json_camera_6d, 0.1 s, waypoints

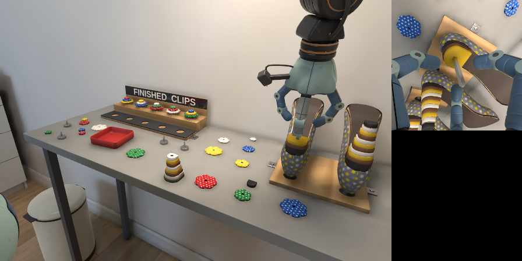R 226 -10 509, 6 83 56, 48 -51 71, 51, tips 0 -33 134, 29 16 134, -29 16 135. Base. Camera 1136, 2 -92 -40
{"arm": {"position": [0.226, -0.010, 0.509], "rotation": [-0.874, -0.227, 0.430, 0.483, -0.512, 0.710], "gripper": 0.051, "thumb": [0.000, -0.033, 0.134], "index": [0.029, 0.016, 0.134], "middle": [-0.029, 0.016, 0.135]}, "base": [0.000, 0.000, 0.000]}

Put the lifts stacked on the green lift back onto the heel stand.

{"arm": {"position": [0.226, -0.039, 0.496], "rotation": [-0.874, -0.224, 0.432, 0.481, -0.530, 0.699], "gripper": 0.049, "thumb": [0.000, -0.032, 0.133], "index": [0.028, 0.016, 0.133], "middle": [-0.028, 0.016, 0.133]}, "base": [0.000, 0.000, 0.000]}
